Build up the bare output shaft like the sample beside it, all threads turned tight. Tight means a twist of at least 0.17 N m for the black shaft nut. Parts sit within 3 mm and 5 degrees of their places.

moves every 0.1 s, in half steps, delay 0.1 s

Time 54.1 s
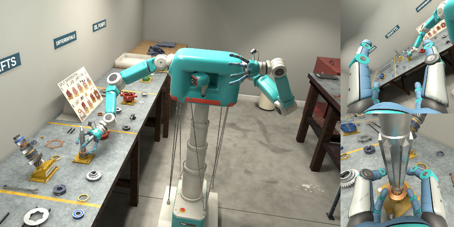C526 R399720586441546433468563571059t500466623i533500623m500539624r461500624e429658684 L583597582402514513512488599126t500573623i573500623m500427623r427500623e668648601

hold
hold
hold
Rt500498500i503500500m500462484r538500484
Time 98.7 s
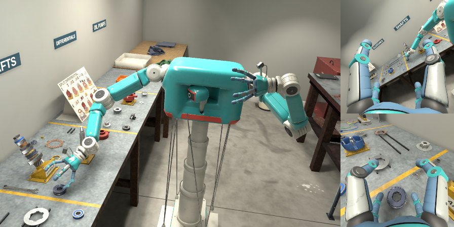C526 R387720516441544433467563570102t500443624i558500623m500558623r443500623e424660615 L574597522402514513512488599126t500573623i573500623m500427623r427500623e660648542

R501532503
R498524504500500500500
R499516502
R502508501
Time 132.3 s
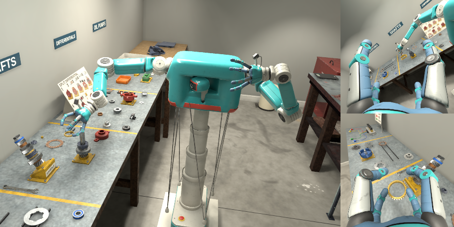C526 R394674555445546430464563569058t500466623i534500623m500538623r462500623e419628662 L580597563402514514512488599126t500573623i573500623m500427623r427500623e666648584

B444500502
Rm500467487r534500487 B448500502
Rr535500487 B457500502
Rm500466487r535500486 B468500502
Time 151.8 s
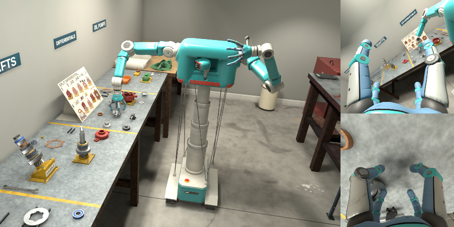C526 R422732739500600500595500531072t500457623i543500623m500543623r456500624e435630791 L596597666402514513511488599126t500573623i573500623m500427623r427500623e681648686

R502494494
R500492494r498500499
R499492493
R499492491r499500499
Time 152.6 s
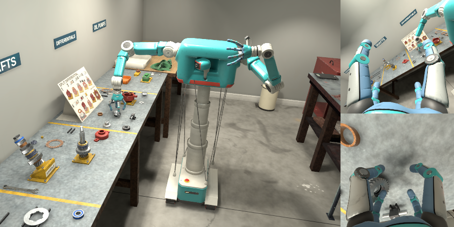C526 R422730736500600500595500531072t500457623i543500623m500543623r455500623e435630790 L596597666402514513511488599126t500573623i573500623m500427623r427500623e681648686

R500492489
R500492489
R499490491
R500478494
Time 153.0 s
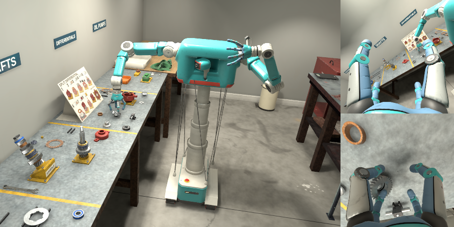C526 R422729733500600500595500531072t500457623i543500623m500543623r456500623e435631789 L596597666402514513511488599126t500573623i573500623m500427623r427500623e681648686

R504464495
R511464489500496506500
R520476478498492514500
R529484466497488523500
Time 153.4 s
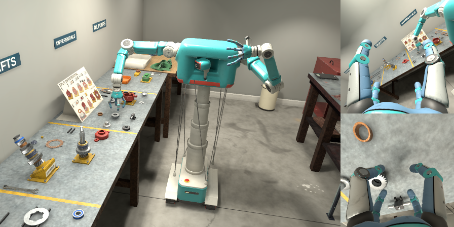C526 R423723731498600500595502532072t500457623i543500623m500543623r456500623e434626788 L596597666402514513511488599126t500573623i573500623m500427623r427500623e681648686

R536488459496486526500
R539488458496484526500
R536488459496486526500
R530490463497488523500
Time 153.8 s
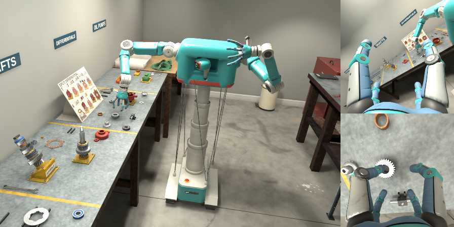C526 R430720722480598496589520541072t500457623i543500623m500543623r456500623e434629785 L596597666402514513511488599126t500573623i573500623m500427623r427500623e681648686

R525492471498490516500
R515494485498494510500
hold
hold
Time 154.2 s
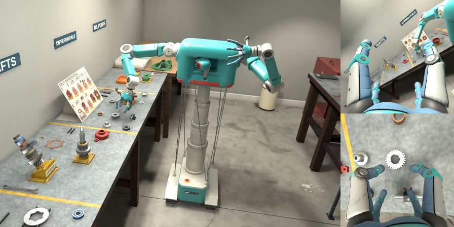C526 R435719715468594492582532547072t500457623i543500623m500543623r456500623e435635782 L596597666402514513511488599126t500573623i573500623m500427623r427500623e681648686

hold
R499498502
hold
R499498502
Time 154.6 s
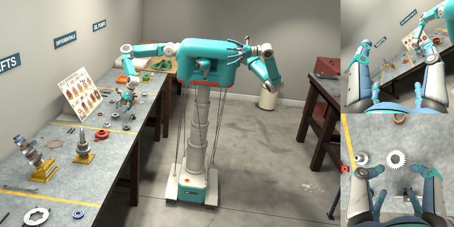C526 R435719715468594492582532547072t500457623i543500623m500543623r456500623e435635782 L596597666402514513511488599126t500573623i573500623m500427623r427500623e681648686

hold
R499498502
hold
hold
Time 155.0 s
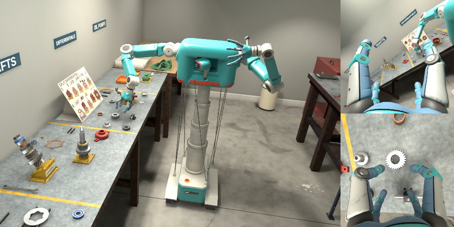C526 R435719716468594492582532547072t500457623i543500623m500543623r456500623e435635782 L596597666402514513511488599126t500573623i573500623m500427623r427500623e681648686

R485504500502500490500
R470510500505500478500
R461512499507500473500
R459512500508500471500
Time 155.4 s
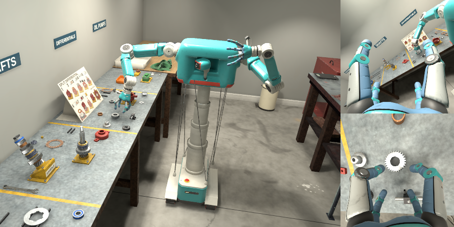C526 R432721716475597494584525547072t500457623i543500623m500543623r456500623e434634782 L596597666402514513511488599126t500573623i573500623m500427623r427500623e681648686

R461514501506500470500
R465516501504500474500
R476526501503500482500
R487532501
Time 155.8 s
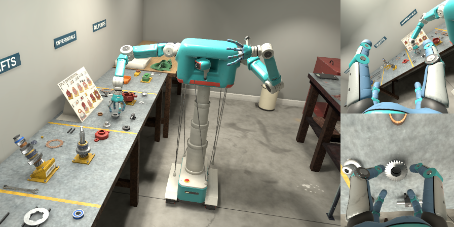C526 R423724716496600499588504548072t500457623i543500623m500543623r456500623e435637780 L596597666402514513511488599126t500573623i573500623m500427623r427500623e681648686

R496534500501500498500
R499530502
R500516500
hold
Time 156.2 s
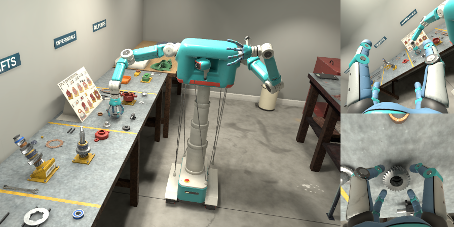C526 R422732715500600500588500548072t500457623i543500623m500543623r456500623e436644778 L596597666402514513511488599126t500573623i573500623m500427623r427500623e681648686

hold
hold
Rt500508500i492500500m500492500r508500500
Rt500512500i488500500m500488500r512500500
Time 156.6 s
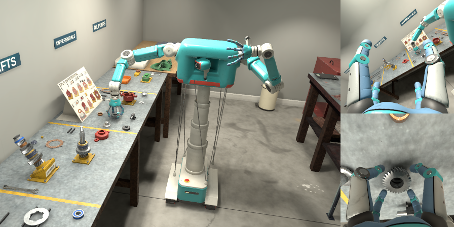C526 R422732715500600500588500548072t500457623i543500623m500543623r456500623e436644778 L596597666402514513511488599126t500573623i573500623m500427623r427500623e681648686

Ri488500500m500488500r512500500
Rt500504499i493500499m500493499r507500499
R501498503t500515495i479500492m500478492r522500492
Rt500528487i461500479m500461478r539500479
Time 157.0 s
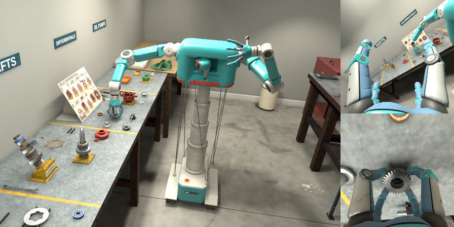C526 R422732715500600500588500548056t500466623i534500623m500534623r465500623e436644778 L596597666402514513511488599126t500573623i573500623m500427623r427500623e681648686

Rt500535481i454500469m500454468r546500469
Ri455500470m500455469r545500470
R500482500m500455470r545500471
R500458500
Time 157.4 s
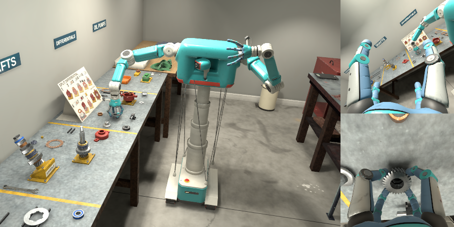C526 R422733715500600500588500548051t500468622i532500622m500532622r467500622e436644778 L596597666402514513511488599126t500573623i573500623m500427623r427500623e681648686

R502436496499498502500
R506424490498498504500
R509418478496496509500
R514410465494494515500
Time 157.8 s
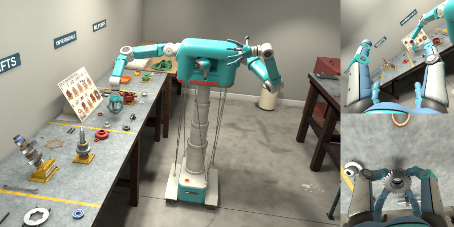C526 R422723715499600499587501549051t500468622i532500622m500532622r467500622e435636779 L596597666402514513511488599126t500573623i573500623m500427623r427500623e681648686

R517404457493494517500
R518402456493492517500
R516402457493492517500
R517404457493494517500
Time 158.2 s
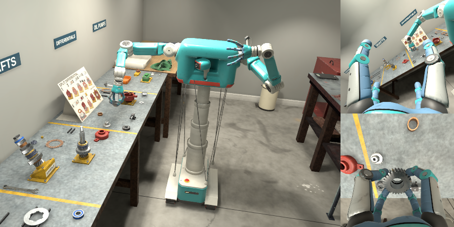C526 R425702705487599494584514553051t500468622i532500622m500532622r467500622e434626777 L596597666402514513511488599126t500573623i573500623m500427623r427500623e681648686

R517402457492494519500
R517404457492492519500
R516412461495494517500
R513426469497496514500
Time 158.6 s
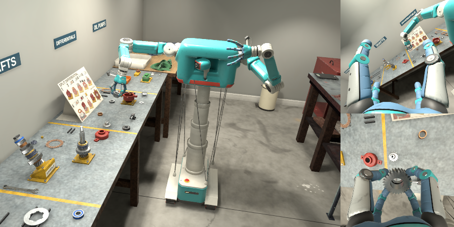C526 R428684696475596488579527555051t500468622i532500622m500532622r467500622e434621773 L596597666402514513511488599126t500573623i573500623m500427623r427500623e681648686

R508448480497496507500
R503476493
R502492501
hold
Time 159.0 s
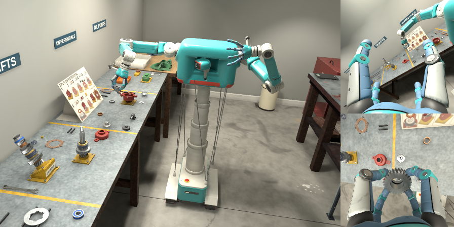C526 R430670690468593485574535557051t500468622i532500622m500532622r467500622e434620769 L596597666402514513511488599126t500573623i573500623m500427623r427500623e681648686

hold
B502500500
B508500500
B517500500
